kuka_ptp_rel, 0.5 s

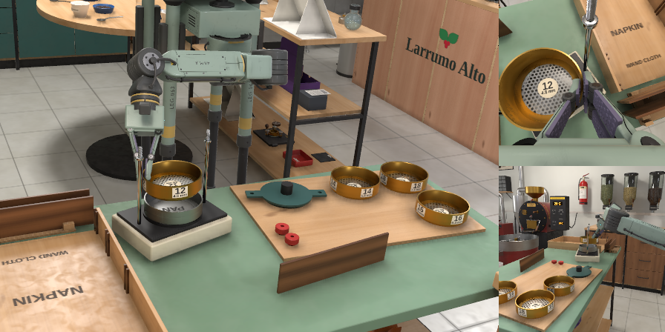R joints 2 107 87 82 108 80 -67, 775 -445 145, 58 -20 -79, -32 -95 0, 4. Torso joints 618. Base. Camera 2047 -870 805, -80 43 -42, 44 90 8

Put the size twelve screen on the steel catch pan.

PTP_REL {A1 0.15, A2 -0.12, A3 0.07, A4 -0.67, A5 0.03, A6 -0.20, A7 0.50}
GRIP(0.0)
